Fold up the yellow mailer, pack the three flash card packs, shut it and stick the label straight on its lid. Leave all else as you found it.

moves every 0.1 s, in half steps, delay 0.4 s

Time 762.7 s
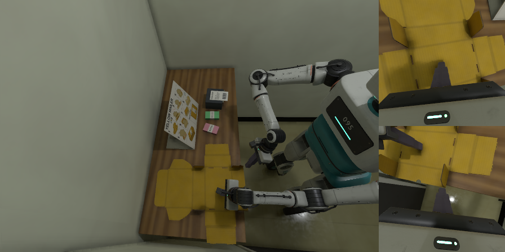C560 R549758331466592480495519598000e564685418 L509765299466591525510478597000e604722283

R461476500500502506500
R454478501500502508500
R449484499499500510500
R444488500500500508500
R441494503502502509500
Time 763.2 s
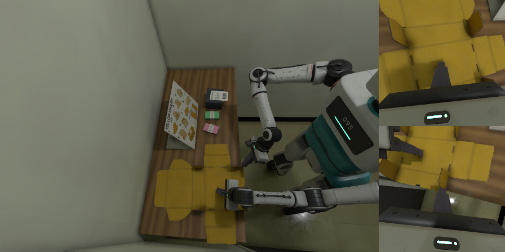C560 R541753331463591480493519598000e563682419 L508765299465591525510477597000e604722283

R439498503502502509500
R439502505
R443506506501502504500
R447510505501502504500
R450512504503502505500
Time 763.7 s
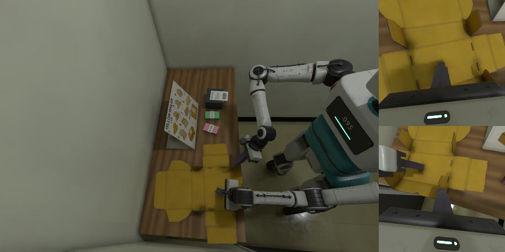C560 R530749331457588479491519598000e562679419 L508765299465590525510478597000e604722283

R458518502
R467522502501500504500
R481518501
R487510501
R465486508501500494500
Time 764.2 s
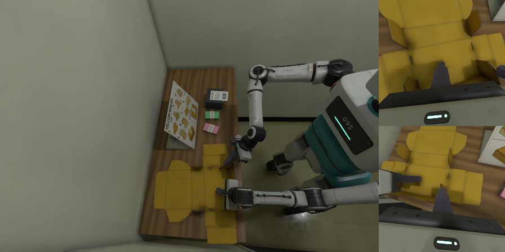C560 R518749331454586480492518598000e562679418 L508765299465590525510478597000e604722283

R437462513501500490500
R415464511500500492500
R406480505
R399492501
R397502500
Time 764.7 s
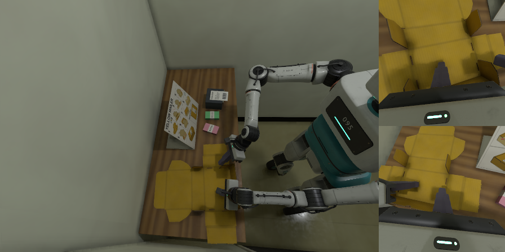C560 R509745333455587480492518598000e561676417 L508765299465590525510477597000e604722283

R399508501
R405512500
R425532495
R445556490
R468562490
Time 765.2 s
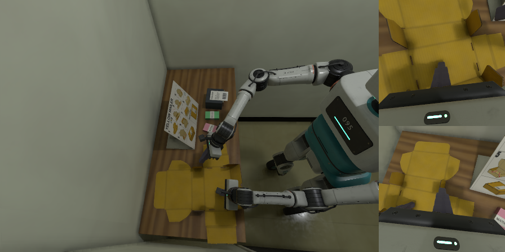C560 R482743334457588480492519598000e559675404 L508765299465590525510478597000e604722283

R492552492
R508532494
R517512496500500500500
R523496500499500498500
R529490499500500494500
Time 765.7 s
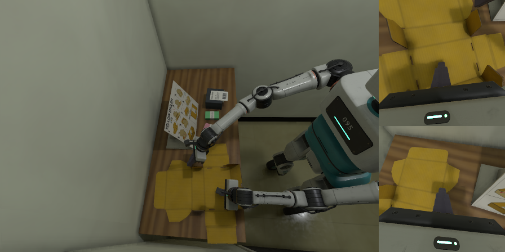C560 R471754333457588480492519598000e561681386 L508765299465590525510477597000e604722283

R535488499502500492500
R540490498502500492500
R544492497501498490500
R549494496501498490500
R550500496501498490500
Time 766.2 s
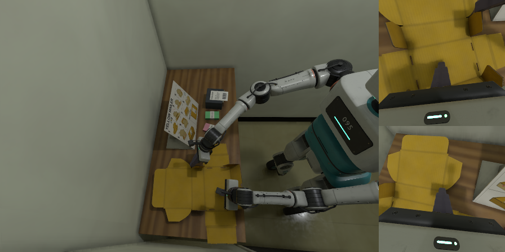C560 R476751332457588480493519598000e560679395 L508765299466591525511477597000e604722283

R552504497501498490500
R550510498501500490500
R546516497500500492500
R540522498500498492500
R529530499
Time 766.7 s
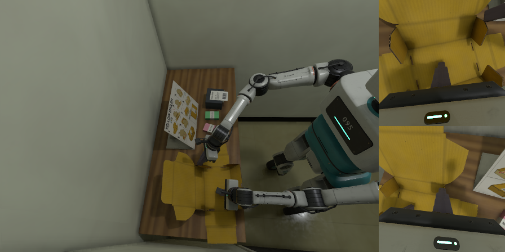C560 R488747332461590479493520598000e559676404 L508765299465590525511477597000e604722283

R523534500501500494500
R520538501501500494500 L506532500499500496536
R514536503503500495500 L511516497497508497500
L521492491490520499500e507508496
L529468485485530502500
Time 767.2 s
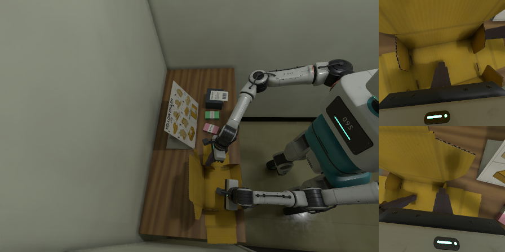C560 R497750331464591478494521598000e560678408 L508765299465590525511478597000e604722283

L524448479483532508500
L526450480482532508500
L532462479480530507500
L538474475480528507500
L542482472480528507500
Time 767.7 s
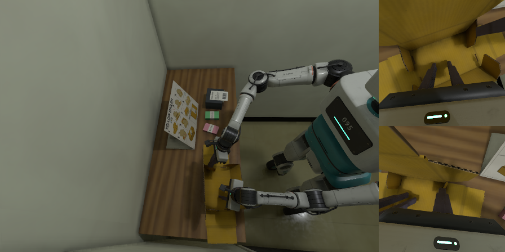C560 R499751331466591478494521598000e560678409 L514757296466591522533490594036e606724280

L545484470479528509500
L545484470479528509500
L541488467480528507500
L536490466478528507500
L525494461478528505500
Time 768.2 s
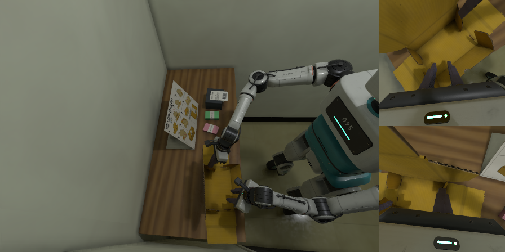C560 R499751331466591478493521598000e560678409 L525750290463592513555510583036e613728272

L513502456479528503500
L504506452479530501500
L500506451479530501500
L497504464484520500500
L498502485
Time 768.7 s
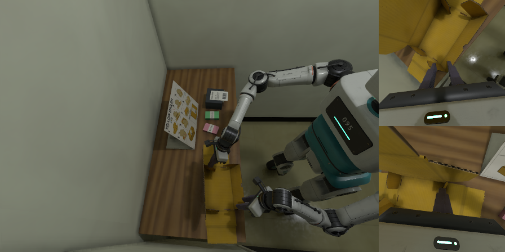C560 R499751331466591478493521598000e560678409 L534747279459591505573530562036e620729260

L497502497498502500500
hold
hold
L485502502497506497500
L467502508491520494500
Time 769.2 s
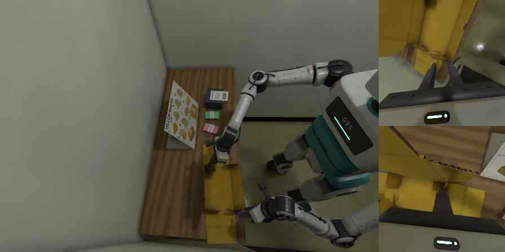C560 R499751331466591478493521598000e560678409 L534747272459591500581536546036e621727252

L454500511488528491500
L452500510488528491500
L452502508488528491500
L450508508488528489500
L449512507490528489500
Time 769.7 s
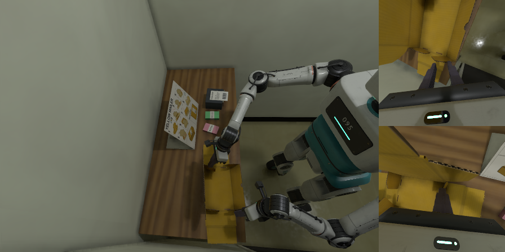C560 R499751331466591478493521598000e560678409 L527747274464593500589535530036e614723252

L451512506493526488500
L452512502497516489500
L452512500498506491500
L459514500500502494500
L463514499501500496500
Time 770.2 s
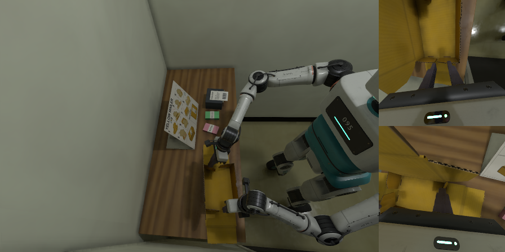C560 R499751331466591478493521598000e560678409 L514748276475597499597525503036e599712256

L471518499500498498500
L482524499
L492530500500500500500
L496538499
L498540500
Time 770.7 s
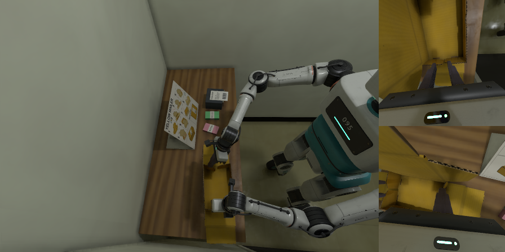C560 R499752331466591478494521598000e560678409 L506751275481598500598519502036e590702262

L498540500
hold
hold
R503492530502498507500
R508466558504496516514 L496538499
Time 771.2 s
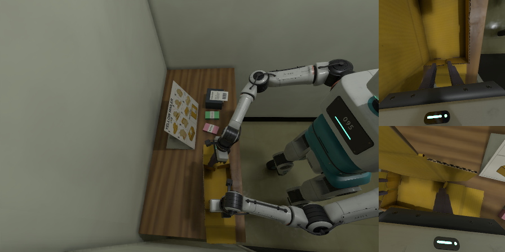C560 R499752331465591478494521598000e560678409 L505752276481598500598519502036e590701262

R510468575508500508500
R511496587516504494500
R509514595518506486500
R508522599519506484500
R508524599519506482500
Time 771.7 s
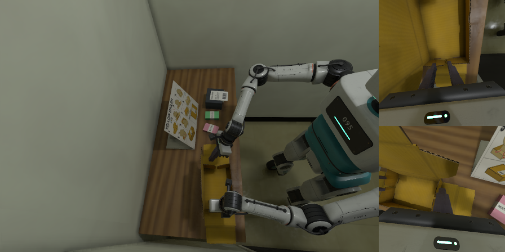C560 R502746344460590482492516598000e562675421 L505752276481598500598519502036e589701263

R507526593519508484500
R505536567516506487500
R502548542510502492500
R499558520
R499560506
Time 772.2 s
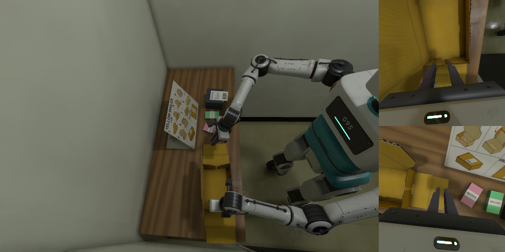C560 R505750369470596498498501600014e565673431 L505752276481598500598519502036e589701263

R496540499
hold
hold
hold
R496504499
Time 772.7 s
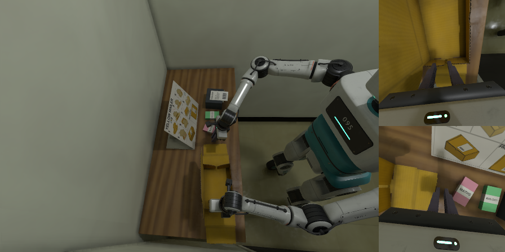C560 R506763375474596503499497600014e566678430 L505752276481598500598519502036e589701263

hold
R492506498
R492508498
R495508497500500498500
hold
R496504499
hold
R496510499
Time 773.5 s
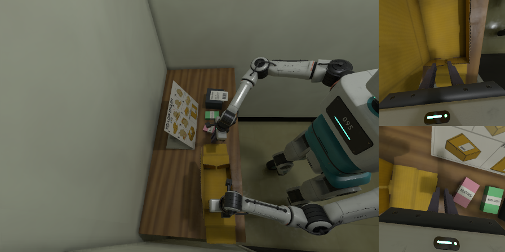C560 R505763374474596503499497600014e566678430 L505752276481598500598519502036e589701263

R499524498500502500500
R500528494
R498518483
R495510478
R497508481
R496500483
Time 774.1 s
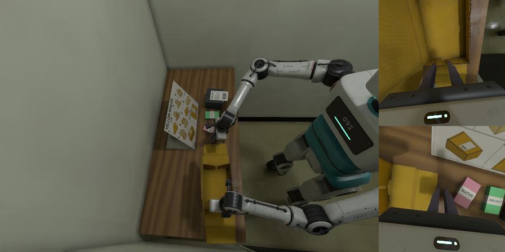C560 R505766374474596503500497600014e566679429 L505752276481598500598519502036e589701263

R496488483494498499500
R497474481490496499500
R496464474485496500500
R496464468484496500500
R495466462480494499500
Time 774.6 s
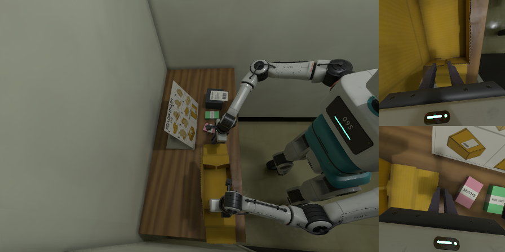C560 R505766373474596505501495600012e565679428 L505752276481598499598519502036e589701263

R495474455480494499500
R497490448482494499500
R497508446485496500500
R498528444490496499500
R497532456494498499500
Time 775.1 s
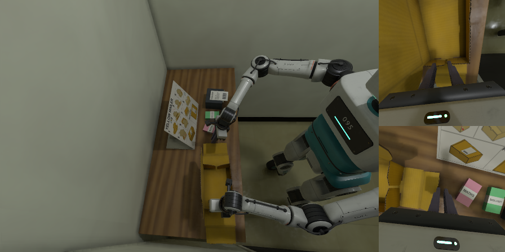C560 R505756369474596491497509600012e567676433 L505752276481598499598519502036e589701263

R497512464
R496492468
R497472462496498499500
R497460454494498499540
R498460444494498500540
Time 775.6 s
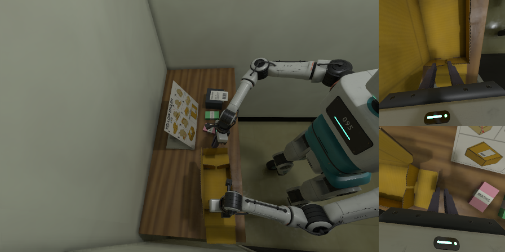C560 R505758358474595483495516599013e565679428 L505752276481598500598519502036e589701262

R498468437492498500540
R496480435492496498540
R496496437494498499540
R495508441498500500540
R495520449505502495531
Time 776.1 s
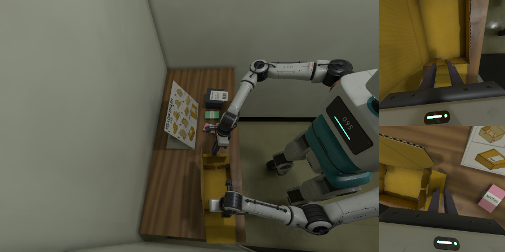C560 R505749347474594479494520598013e563676422 L505752276481598500598519502036e589701262

R497530456514502487500
R500532469517502482495
R499528489520504487495
R497524503521504491496
R498524510522504493500
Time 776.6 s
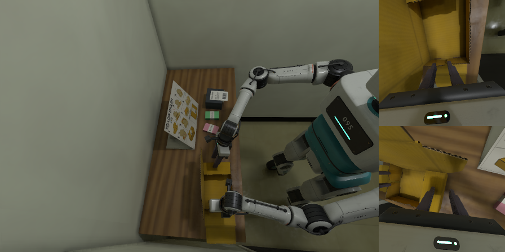C560 R505750331479596481495519598048e560677406 L505752276481598499598519502036e589701262

R498528510518502494495
R497536514511500497500
R495542519506500500495
R494540515
R496532509502500500495
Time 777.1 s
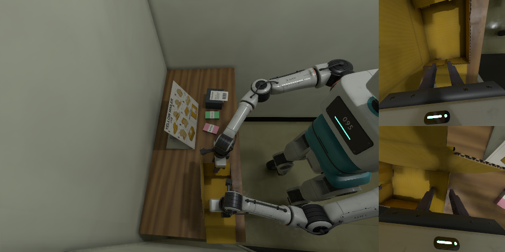C560 R506754330487599496499504600044e560676389 L505752276481598500598519502036e589701263

hold
R494510507502502499495
hold
hold
hold
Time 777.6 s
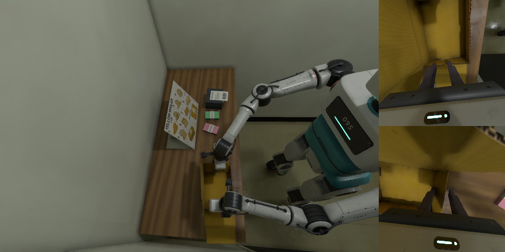C560 R506761332487599499499501600039e561679389 L505752276481598500598519502036e589701263

hold
R494506509502500499495
hold
R493506513504500501495
hold
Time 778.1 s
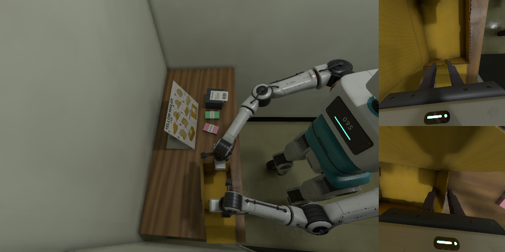C560 R506761331488599499499501600034e561680388 L505752276481598500598519502036e589701263

R493506513502500499495
hold
hold
hold
R493506513504500499495
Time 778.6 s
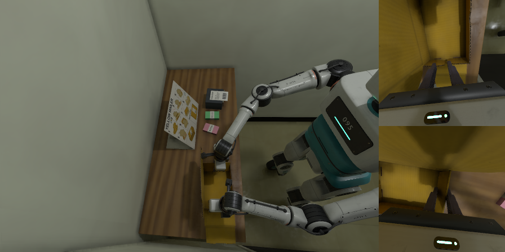C560 R506761331488599498499502600026e561680389 L505752276481598500598519502036e589701263

hold
R493506511504500501505
hold
R493506511502500499505
hold
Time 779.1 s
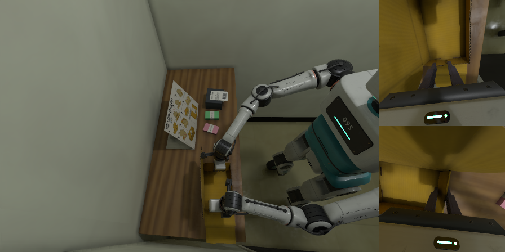C560 R506761331488599499499501600024e561680388 L505752276481598500598519502036e589701263

hold
R493506511502500500505 L511502505502486509500
L521470516506474516495
R496504507502500500505 L524456529516472517500
L523460539524476512500e528538503
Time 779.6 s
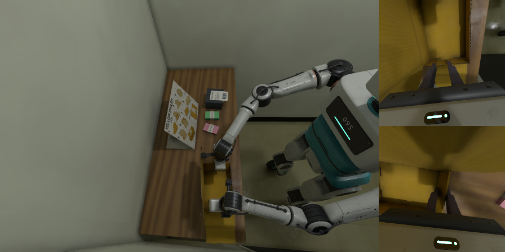C560 R506761331488599499499501600023e561680388 L505752276481598500598519502036e589701263

R497504503500500500505 L523480547529480507500
L523492554532484504495
L523498555534484503500
R497504503502500500505 L523498555534484503495
L523496555534486503500
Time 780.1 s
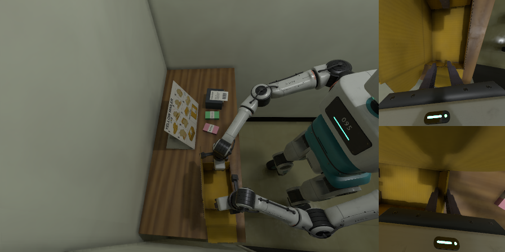C560 R505762332488599500499500600021e561680389 L510744283469595508593528525031e598712261

L523496555534486503495
R498504501500502500505 L523498555534486503500
L521496555536486505495
R500502502500500502500 L521494555536484505500
R500502502500500502505 L521494553534484503497
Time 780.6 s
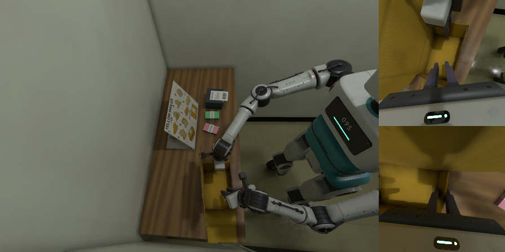C560 R505762332488599500499500600020e561680389 L517742298463587533587519546016e607723266

L521494553534486503500e550530546
R498502500500500500505 L518496552534486505497
L506500555528488503500
L493506560522490502500
R500502500500500500505 L468520568514494502500
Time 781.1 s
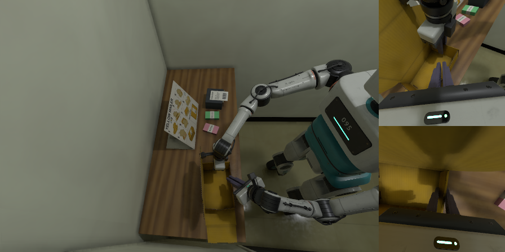C560 R505762333488599500499500600019e561680389 L523741313454571553578504563006e620733276

L452530568
R498502501500500500505 L464534544
L488536514
R500508500500500500505 L500528498
R500514500 L501534494
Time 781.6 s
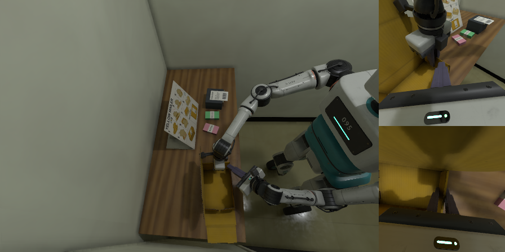C560 R505762333488599500499500600017e561679389 L520743330447557562572491569000e624734288

R500520498500502500505 L501540494e507504504
R501524496500502500505 L501546494
R501522496500500500505 L501552494
R501524494499500498505 L501558494
R500522494499500498505
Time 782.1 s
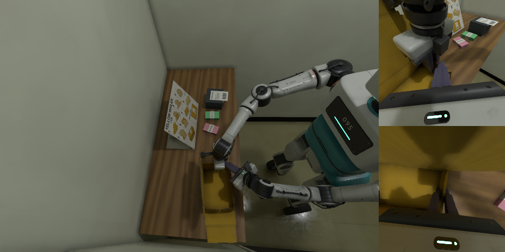C560 R505762334488599500499500600012e561680389 L517747334445555563572492569000e624734289

R500516494500500498505 L503556495
hold
hold
R496506499500500498505
hold
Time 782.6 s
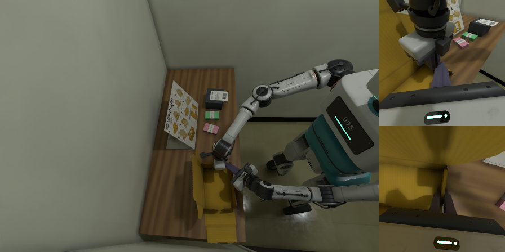C560 R505765334487599500499500600009e561681389 L517747333444553564572492569000e625735289

hold
hold
hold
hold
hold
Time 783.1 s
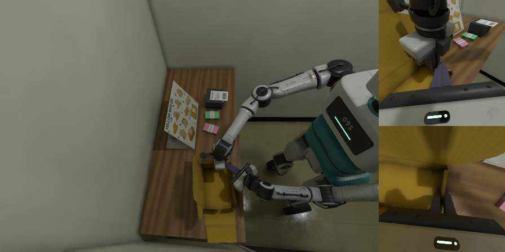C560 R505765334487599500498499600009e561681389 L517747333444552564572492569000e625735289

R496504499500500500500
R496504499500500500510
R496504499500500500504
hold
hold
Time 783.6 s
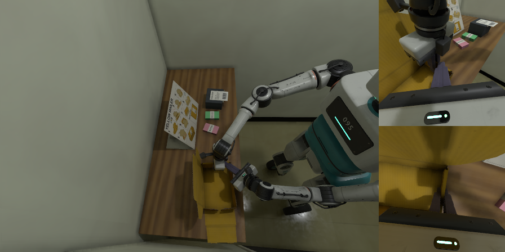C560 R505765334487599500498499600009e561681389 L516747333444552564572492569000e625735289

hold
hold
hold
R496504501500500498496
hold
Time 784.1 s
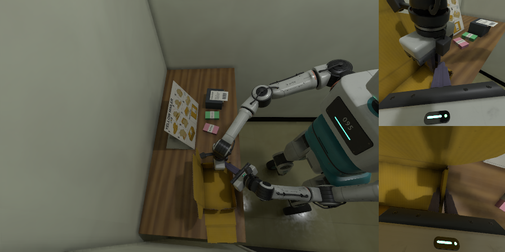C560 R505765334487599500498499600013e561681389 L516747333444552564572492569000e625735289

hold
hold
R495504503500500500497
hold
R496504501502502499497
hold
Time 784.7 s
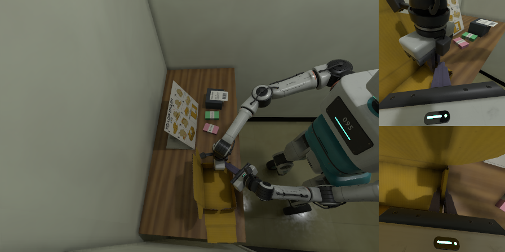C560 R505765334487599500498500600011e561681389 L516747333444552564572492569000e625735289

hold
R496504501500500500505
hold
hold
hold
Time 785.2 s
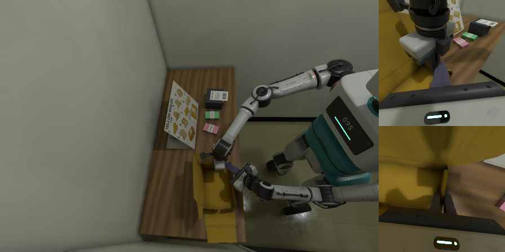C560 R505765334487599500498500600010e561681389 L516748333444552564572492569000e625735289

hold
hold
R496506499500500498495
hold
hold
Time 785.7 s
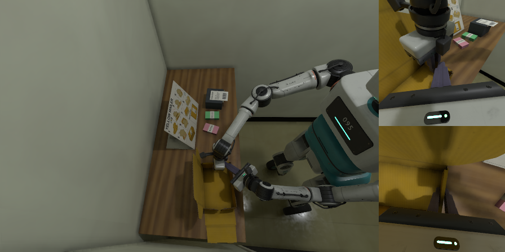C560 R505765334487599500498500600015e561681389 L516748333444552564572492569000e625735289

R498504501
R498504500500500500497 L503550497
hold
hold
hold
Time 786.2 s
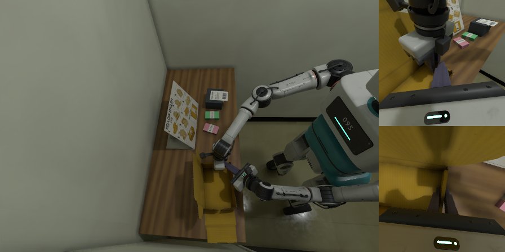C560 R505765334488599500498500600010e561681389 L516748333444553564572492569000e625735289

R499506498500500500495 L512512495
R501508496498502500500 L521476489490498491524
R498508500498502500500 L536460466494498492500
R500506508 L534458441495494495500
R500506533 L514478436492484490500
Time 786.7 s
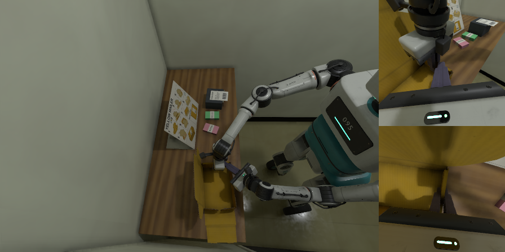C560 R505765334487599501498499600009e561681389 L517747333445554563572492569000e625735288

R499506560 L492492442489476485500
R498506572 L479498445488470482500
R498506572 L473498445488468482500e467484508
R499506570 L473500445488470482500e463482509
R498508565 L475500446486470482500
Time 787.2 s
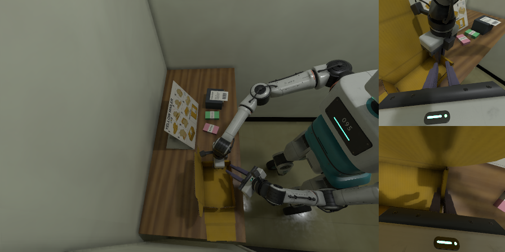C560 R505765342487599499499500600009e560681396 L521740318443564551560490580024e625735285

R499516543 L477498446486468482500
R501526519 L477498446488468482500
R502528509 L475500444488470482500
L475500446487470484500
L477502446487468484500
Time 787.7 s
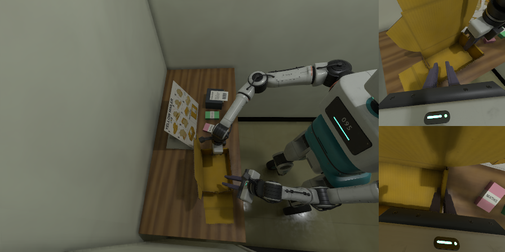C560 R504765355487599499499501600009e561680411 L515739303443579525532493595024e615730286

L479504445488470482500
L481506439490476483500
L485514430492480483500
L491526415496490484500
L495534406498498485500
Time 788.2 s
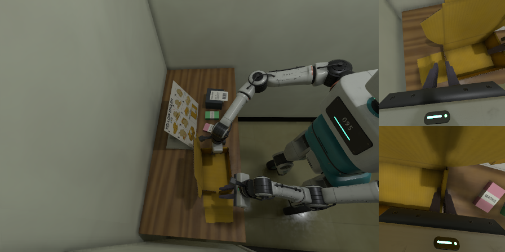C560 R504765355487599499499501600009e561680411 L509739289452588503506499600024e604722285

L497542408500500485500
L497548417501500488500
L498554442501500490500
L498558467498500491500
L497564487498500491500
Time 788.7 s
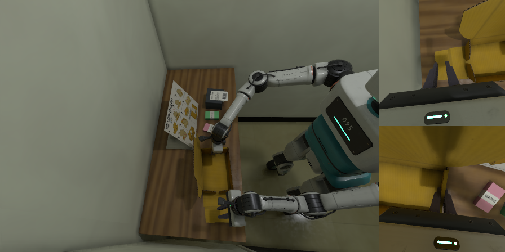C560 R504765355487599499499501600009e561680411 L508746266465594496497503600024e598716275

L497564497500500494500
L498542501
hold
hold
hold
